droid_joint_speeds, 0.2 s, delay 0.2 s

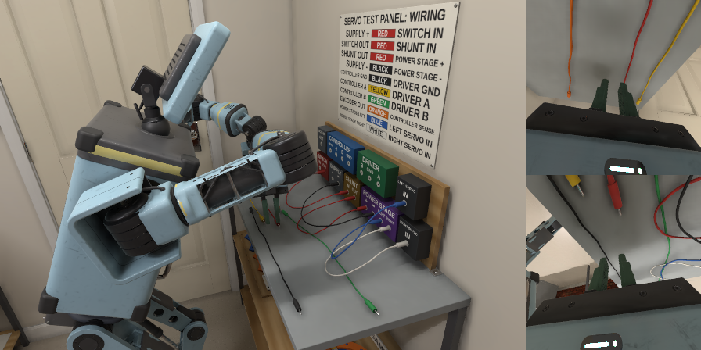R joints 132 3 -107 100 -73 98 9, 391 -36 64, -5 -43 -90, 99 -11 0, 20. L joints 139 63 -117 119 -102 97 -42, 447 397 65, 6 42 -91, -99 12 -1, 19. Torso joints 406. Base. Camera 185 -853 594, 20 89 -41, 96 -26 -7

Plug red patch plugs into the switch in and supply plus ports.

[-0.01, -0.03, 0.00, -0.04, 0.00, 0.01, -0.02, 0.82, -0.01, 0.01, 0.00, -0.02, 0.00, -0.01, -0.03, 0.83, 0.000, 0.049, 0.057, 0.24]
